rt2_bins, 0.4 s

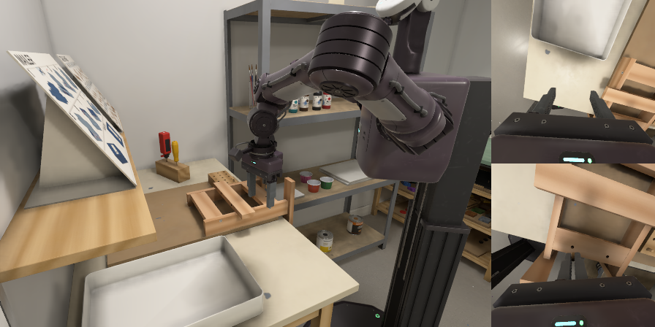R 434 -86 137, 0 -1 -100, 87 -50 0, 6. L 407 197 218, 0 -1 -100, 77 -64 0, 66. Base. Camera 294 861 574, 21 -91 -36, -97 -22 -1

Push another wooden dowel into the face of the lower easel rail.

0 126 128 124 128 128 128 255 128 128 128 128 128 128 101 128 128 128
